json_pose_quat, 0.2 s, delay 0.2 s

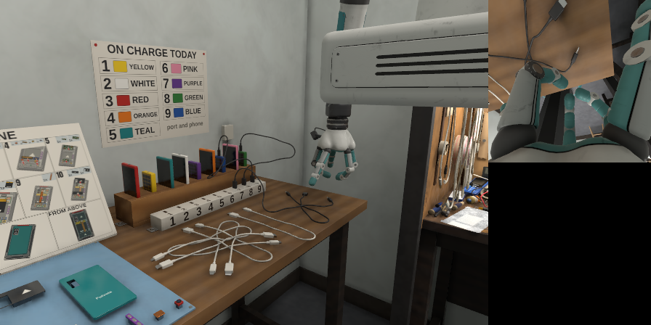R 394 -311 82, 0 0 -100, -96 -26 0, 19, tips 0 -18 132, 112 -36 130, 10 14 132, -10 14 132, -112 -36 130. Base. Camera -31 560 354, 65 -72 -23, -74 -67 -1
{"arm": {"position": [0.394, -0.311, 0.082], "rotation": [0.002, -0.794, 0.607, 0.001], "gripper": 0.019, "thumb": [0.000, -0.018, 0.132], "index": [0.112, -0.036, 0.130], "middle": [0.010, 0.014, 0.132], "ring": [-0.010, 0.014, 0.132], "little": [-0.112, -0.036, 0.130]}, "base": [0.000, 0.000, 0.000]}

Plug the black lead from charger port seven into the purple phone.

{"arm": {"position": [0.394, -0.312, 0.036], "rotation": [0.002, -0.797, 0.604, 0.001], "gripper": 0.020, "index": [0.112, -0.037, 0.129], "middle": [0.011, 0.015, 0.132], "ring": [-0.011, 0.015, 0.132], "little": [-0.113, -0.036, 0.130]}}
